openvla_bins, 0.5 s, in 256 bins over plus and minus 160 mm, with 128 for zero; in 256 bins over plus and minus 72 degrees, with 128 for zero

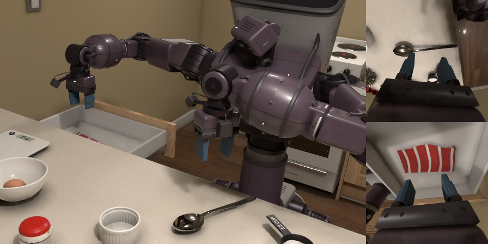R -360 -69 1537, -2 93 38, -85 -21 48, 60. L 73 70 1021, -6 92 39, 91 -12 40, 52. Camera 1525, 6 -92 -40

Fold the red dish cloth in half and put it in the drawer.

137 119 114 131 125 130 163 128 128 128 128 128 128 140
